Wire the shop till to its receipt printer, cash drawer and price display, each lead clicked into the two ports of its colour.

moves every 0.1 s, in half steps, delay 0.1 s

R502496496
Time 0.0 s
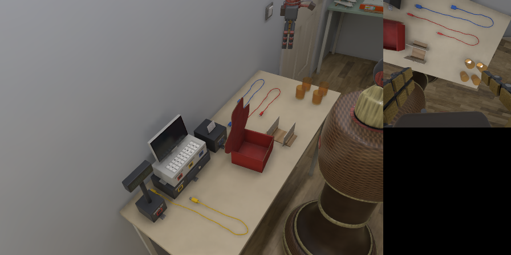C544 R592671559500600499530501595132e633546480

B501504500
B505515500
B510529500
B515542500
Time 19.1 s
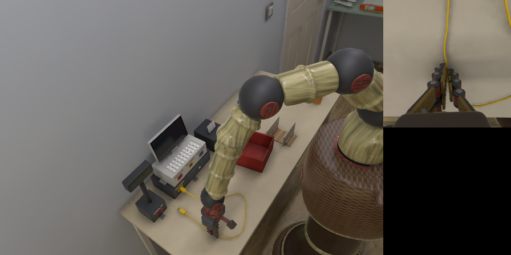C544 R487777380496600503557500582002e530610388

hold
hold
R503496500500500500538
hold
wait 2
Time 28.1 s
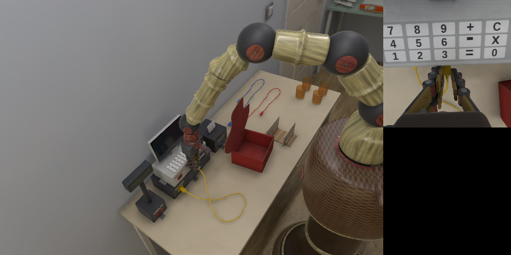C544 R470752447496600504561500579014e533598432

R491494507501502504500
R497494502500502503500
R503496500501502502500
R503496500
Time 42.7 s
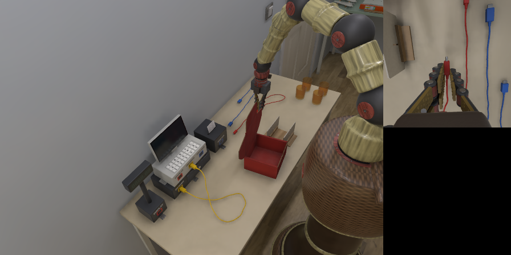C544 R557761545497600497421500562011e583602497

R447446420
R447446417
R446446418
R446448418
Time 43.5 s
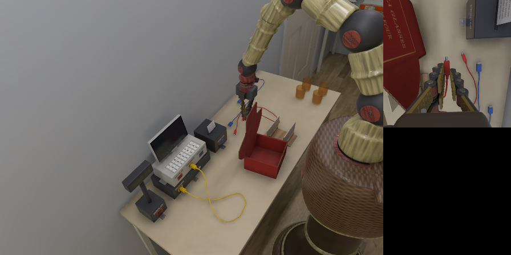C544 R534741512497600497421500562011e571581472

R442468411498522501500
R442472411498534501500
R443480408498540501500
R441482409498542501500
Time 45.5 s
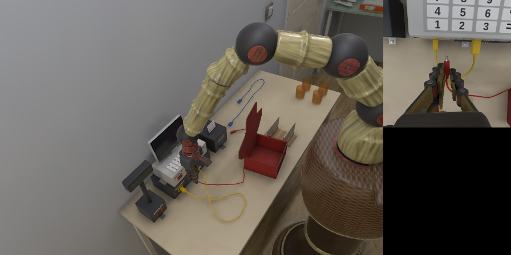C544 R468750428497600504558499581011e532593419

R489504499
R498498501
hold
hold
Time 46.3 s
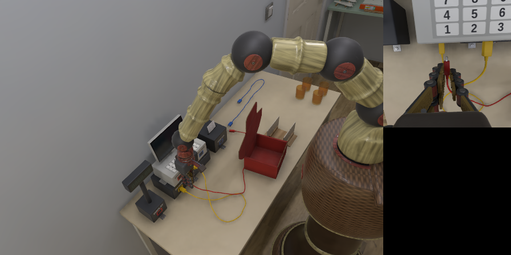C544 R465752426497600503562499579011e529597418

hold
hold
hold
R493496508498500501500
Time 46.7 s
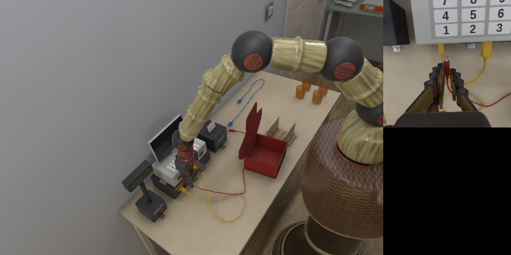C544 R465752426497600503562500579011e529597419

R482496516
R479496522
R479496522
R485496517501500502500
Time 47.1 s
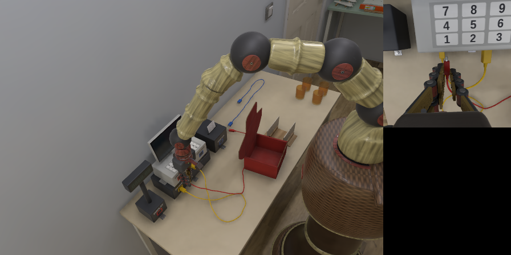C544 R462752428496600503562500579011e528598420

R489496511502500503500
R490494510
R487492513504500505500
R482492516
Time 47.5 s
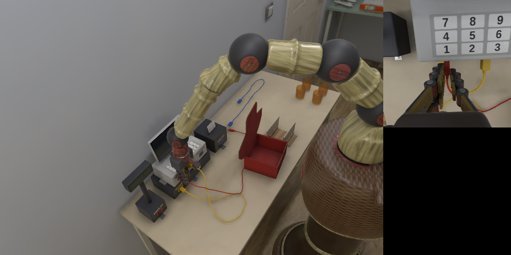C544 R460752430496600503561500579011e527600421

R476490519503500508500
R478490520
R475490523
R473490524
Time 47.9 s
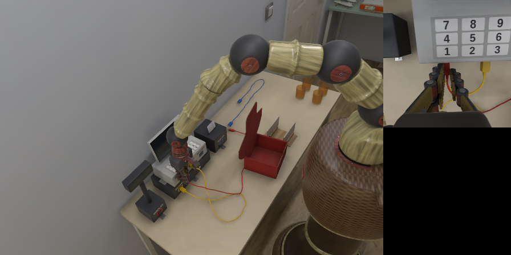C544 R459752431496600503561500579011e527600422

R470490523506502508500
hold
hold
R484492515503502508500
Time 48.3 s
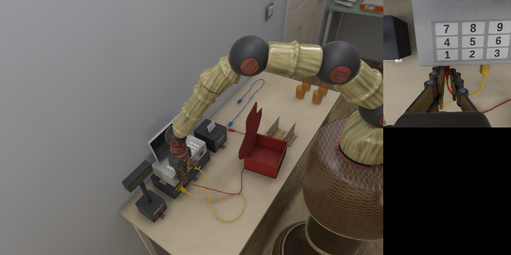C544 R458752432496600503561500579011e526601423

R492494509501502504500
R498494504500502503500
R503496500501502502500
R503496500501502502500
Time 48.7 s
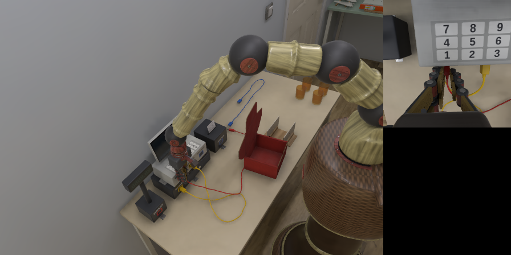C544 R458752432496600502561500579011e527601423

hold
hold
R504496502500502500530
hold
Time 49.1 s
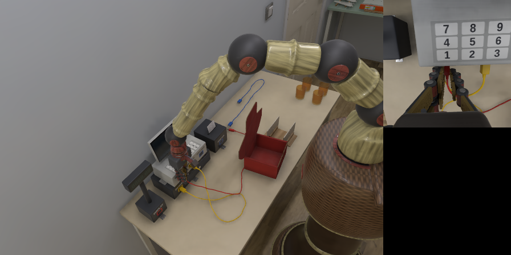C544 R458752432496600502561500579011e527600422

hold
hold
hold
R503496500
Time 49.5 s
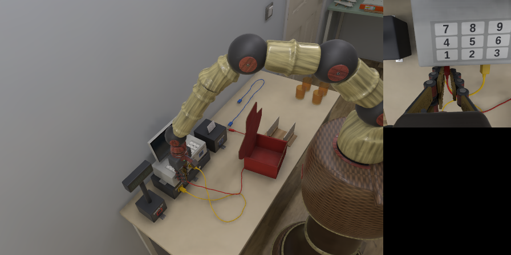C544 R458752432496600502561500579014e527600422

hold
hold
hold
hold
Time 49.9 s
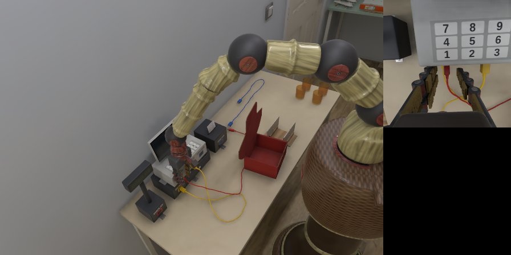C544 R458752431496600503562500579041e527600422

R503494500
R507482499
R513466497
R528442506
R545426521
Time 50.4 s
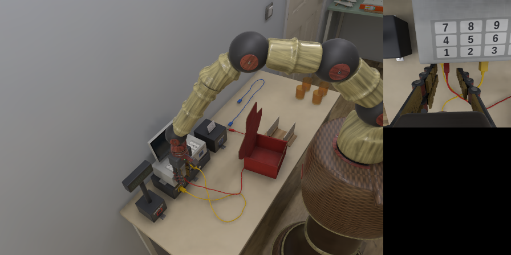C544 R459749431496600503562500579041e529597422

R559428545
R568442564500500500500
R573454573
R571454574
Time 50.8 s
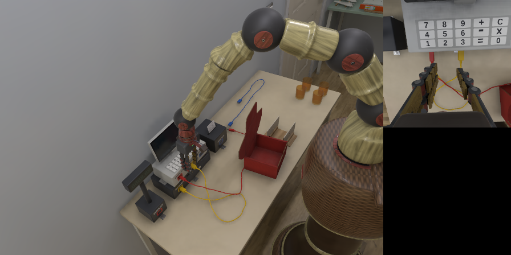C544 R470736439495600503561501579041e538584426

R570456572500498497500
R571460574
R570468580
R568472584
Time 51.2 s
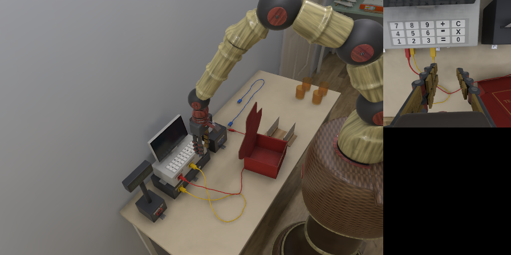C544 R484727454496600502561501580041e549574433

R568480586502498499500
R565486589
R563494590502498499500
R557498592502496499500
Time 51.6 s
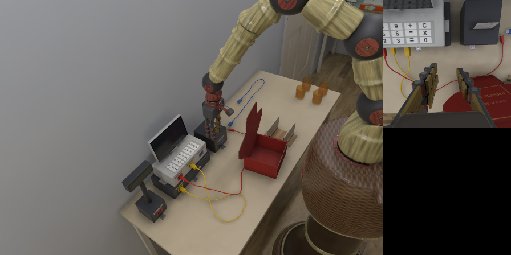C544 R497723472496600502560501580041e558570442

R557506592
R555512592502496499500
R555518592
R551526590502496499500
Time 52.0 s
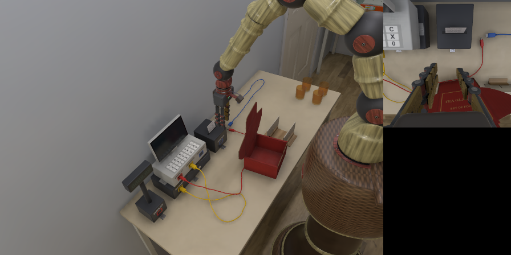C544 R509725491496600502558501582041e564571453

R546540584
R538554580503496500500
R530568571
R522578564503498500500
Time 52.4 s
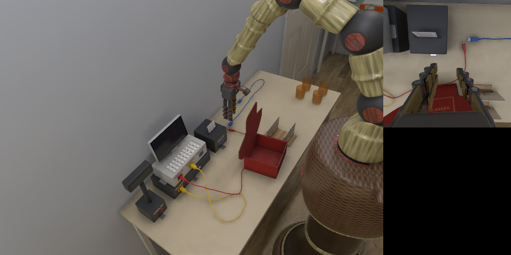C544 R518733509496600502556501583041e566578465

R516586556
R514588550501498502500
R510582538501498502500
R507572528503498500500
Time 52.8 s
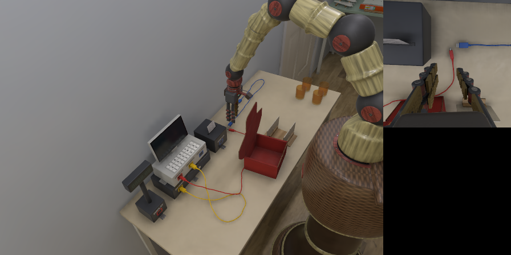C544 R522751522496600502555501584041e564593478

R501552514
R500532503
R498512497
hold
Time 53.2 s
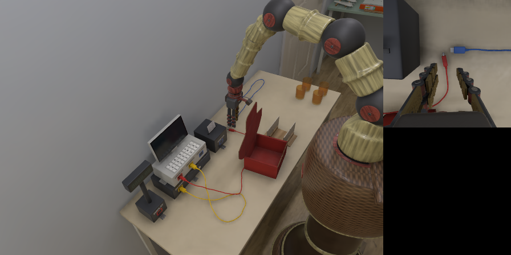C544 R522763527496600502554500584041e562603483

hold
hold
hold
hold
hold
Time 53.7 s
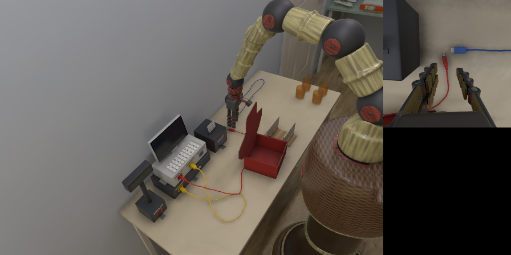C544 R522764527496600503554500584041e561604483

R501494494
hold
hold
hold
R499510498500492500485
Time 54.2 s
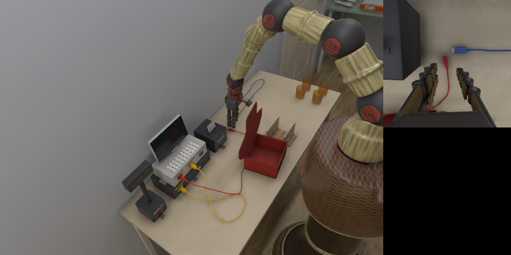C544 R522764526496600503554500584041e561604483

R498524497500486500500
R498536497500482500500
R497538500500482500500
R500536497500488500500
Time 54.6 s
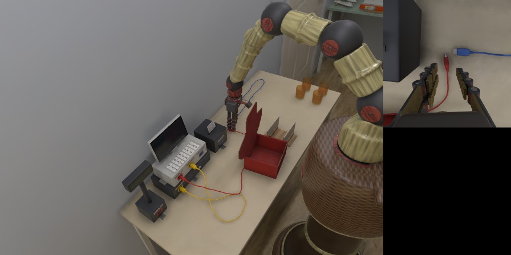C544 R521768526496600502547500589037e560608484

R502532496
R500524497
R502518496
hold
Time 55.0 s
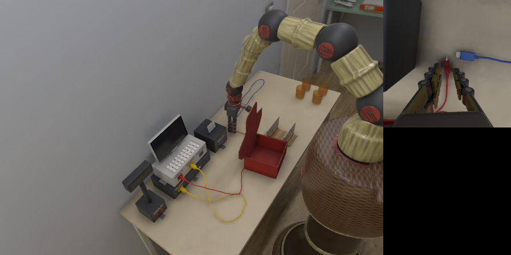C544 R521776526496600501542500591026e558614486

R502500499
hold
R500496497500500500475
R500496497
hold
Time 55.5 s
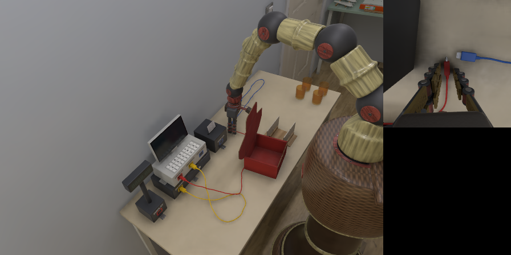C544 R521777526496600502542500591026e558616486

hold
hold
hold
hold
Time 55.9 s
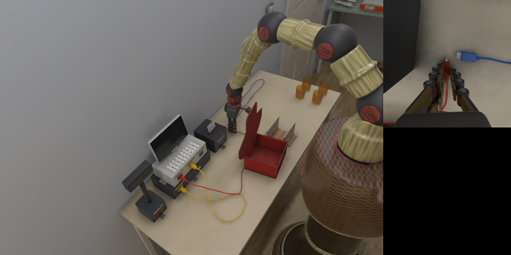C544 R521778526496600502542500591012e558616486

hold
hold
hold
hold
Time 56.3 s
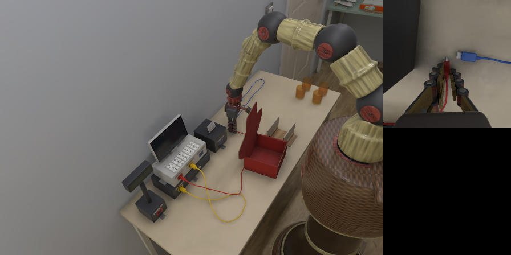C544 R521778526496600502542500591011e558616486

hold
R503480498
R502458496
R501426494
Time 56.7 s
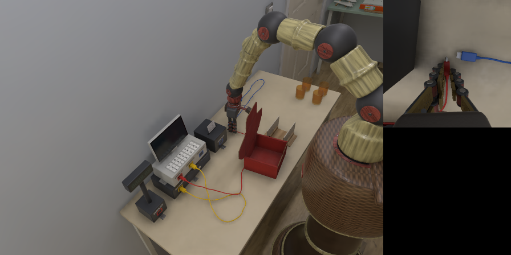C544 R521777526496600502542500591011e558615486

R503402488
R502388483500502500500
R501386476500504500500
R496390465499504498500
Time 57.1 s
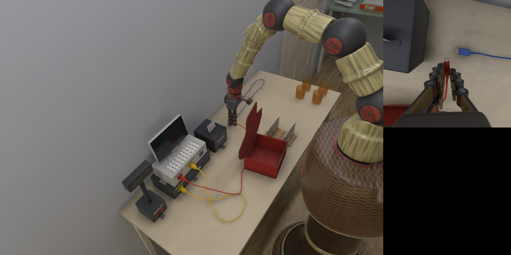C544 R521759524495600502542500591011e562600481

R487398451499504498500
R477418432499506498500
R468440414499506498500
R459462400497506500500
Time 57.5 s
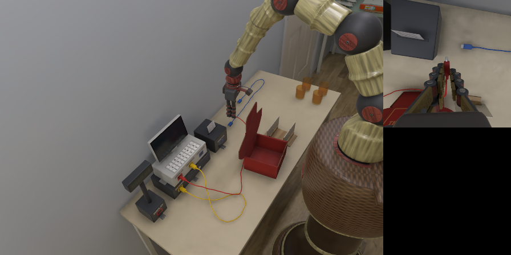C544 R519739515495600503545500589011e565583469

R457474397498508501500
R455482395498508501500
R455486395498506501500
R452490398498506501500
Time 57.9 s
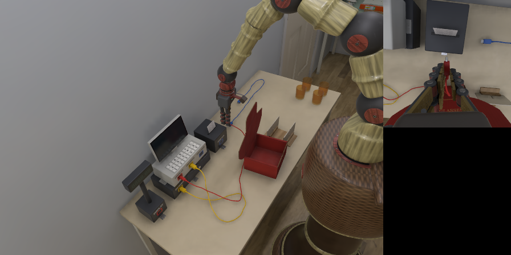C544 R510733494496600503550500587011e561577456

R450494397498508501500
R445496401
R443500402497504500500
R442502403497504500500
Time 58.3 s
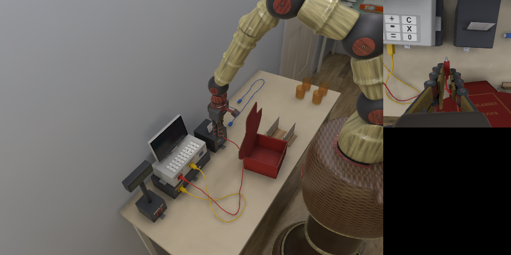C544 R499732473496600503554499584011e555575444

R440506405498506501500
R439508406
R440510407498504501500
R438510409498504501500
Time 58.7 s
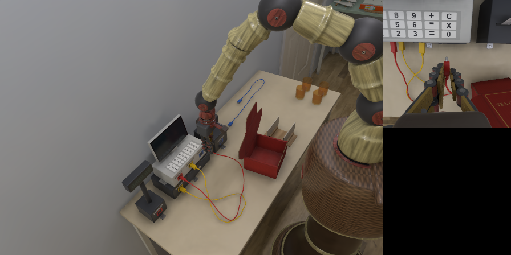C544 R487734453496600503557499582011e548578433

R438510409498504501500
R439510410498504501500
R439512410498504501500
R441518412500506503500
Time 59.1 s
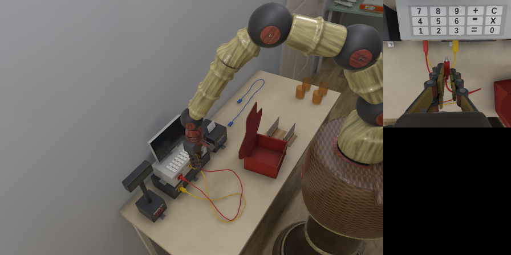C544 R473737434497600503559499581011e540583422

R442526413
R446536415498502501500
R447546420
R451558424
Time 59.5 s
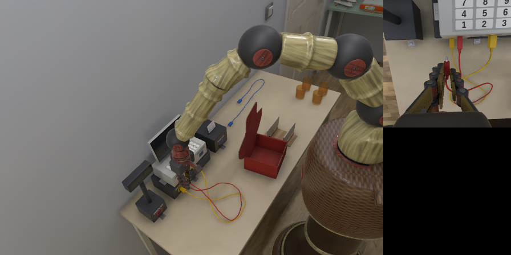C544 R461743415497600504562499579011e532592412

R453568430
R458574434
R457574439498500504500
R457568455
